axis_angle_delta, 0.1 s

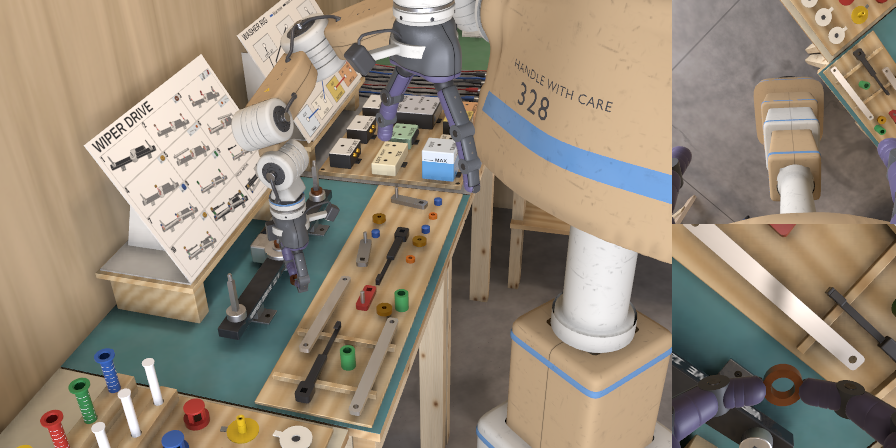R 321 -382 99, 0 0 -100, 23 97 0, 20, tips 0 -19 129, 0 17 130. L 347 21 526, 0 0 -100, 0 -100 0, 126, tips 0 75 146, 0 -74 147. Base. Camera 802 607 915, -42 -73 -54, -84 54 -7

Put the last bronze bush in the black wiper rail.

right position: 4.2 -2.0 3.6; rotation: 0.12 -0.01 0.99 0.5; gripper: 0.5; thumb: 0.0 0.6 -0.3; index: 0.0 -0.9 -0.4
left position: -0.1 0.0 0.0; rotation: -0.85 -0.53 0.01 0.1
base: 0.0 0.0 0.0
